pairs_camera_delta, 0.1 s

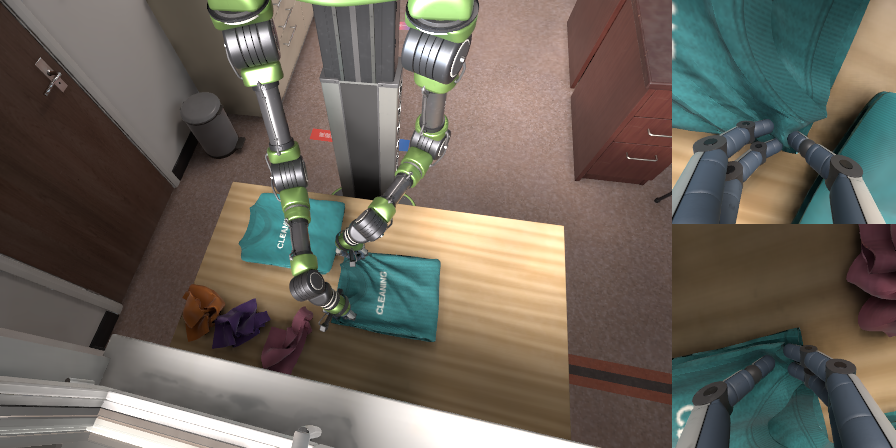R 12 288 1226, 12 45 89, -92 -29 27, 11, tips 0 -18 145, 12 8 147, -12 11 147. L 55 106 1309, 11 44 89, -99 8 9, 8, tips 0 11 147, 12 -20 146, -12 -8 147. Base. Camera 2022, -11 -44 -89

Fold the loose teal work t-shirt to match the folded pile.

R: position x=+0 y=+1 z=+4 rotation rx=+0.2 ry=-0.2 rz=+0.1 grip=-5 thumb thumb_x=+0 thumb_y=+0 thumb_z=+0 index index_x=+0 index_y=-6 index_z=-1 middle middle_x=+0 middle_y=-6 middle_z=-1 | L: position x=+1 y=+1 z=+3 rotation rx=+0.3 ry=-0.1 rz=+0.1 grip=-8 thumb thumb_x=+0 thumb_y=-8 thumb_z=-1 index index_x=+0 index_y=-1 index_z=+1 middle middle_x=+0 middle_y=+7 middle_z=-1 | base forward=+0 left=+0 turn_left=+0.0
